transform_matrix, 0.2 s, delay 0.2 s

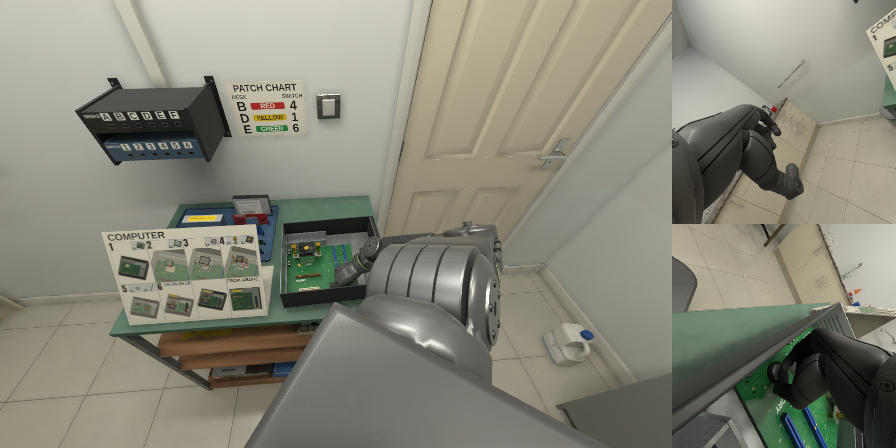R 288 -465 17, 20 -13 -97, 56 83 1, 0, tips 14 33 89, 16 42 90, 5 38 53, -8 37 47, -19 35 43. L 529 302 378, 41 8 -91, -90 15 -40, 28, tips 13 -11 91, 13 -67 92, 5 -36 62, -8 -34 55, -18 -33 50. Base. Head -60 46. Camera 90 -68 773, 35 -61 -72, -87 -50 0
right matrix: -0.805 0.560 0.197 0.288 0.545 0.829 -0.127 -0.465 -0.235 0.005 -0.972 0.017; gripper: 0.000; thumb: 0.014 0.033 0.089; index: 0.016 0.042 0.090; middle: 0.005 0.038 0.053; ring: -0.008 0.037 0.047; little: -0.019 0.035 0.043
left matrix: -0.103 -0.904 0.415 0.529 -0.986 0.149 0.079 0.302 -0.133 -0.401 -0.906 0.378; gripper: 0.028; thumb: 0.013 -0.011 0.091; index: 0.013 -0.067 0.092; middle: 0.005 -0.036 0.062; ring: -0.008 -0.034 0.055; little: -0.018 -0.033 0.050
base: 0.000 0.000 0.000
head: -1.051 0.799

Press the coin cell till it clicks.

right matrix: -0.698 0.698 0.164 0.308 0.684 0.716 -0.140 -0.493 -0.215 0.014 -0.977 0.048; thumb: 0.015 0.036 0.089; index: 0.016 0.041 0.090; middle: 0.005 0.037 0.055; ring: -0.008 0.035 0.049; little: -0.018 0.034 0.045
left matrix: -0.103 -0.904 0.414 0.530 -0.986 0.149 0.080 0.300 -0.135 -0.400 -0.907 0.378; gripper: 0.029
head: -1.049 0.799
